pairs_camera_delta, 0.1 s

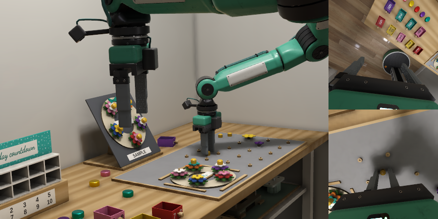R 146 134 1751, 4 98 19, 58 -18 80, 29. L -53 6 929, 4 98 18, 19 -19 96, 110. Base. Camera 483, -4 -98 -18

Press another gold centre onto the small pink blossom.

R: position x=-1 y=+1 z=-1 grip=-29 | L: position x=+0 y=+0 z=+0 rotation rx=+0.0 ry=+0.0 rz=+0.1 | base forward=+0 left=+0 turn_left=+0.0
